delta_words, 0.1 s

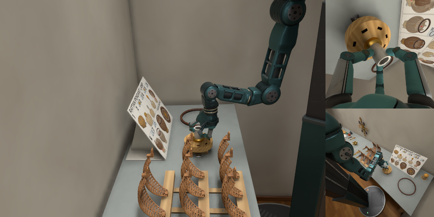R 115 747 1262, -32 81 50, -44 -59 68, 34, tips 0 -25 151, 22 13 152, -22 13 152. Base. Camera 855, -3 44 90, 100 7 0

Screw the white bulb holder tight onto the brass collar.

R left 4 up 1 away 1 cw 29 tipleft 1 close 15t500523489i466483478m534482477 B500500500
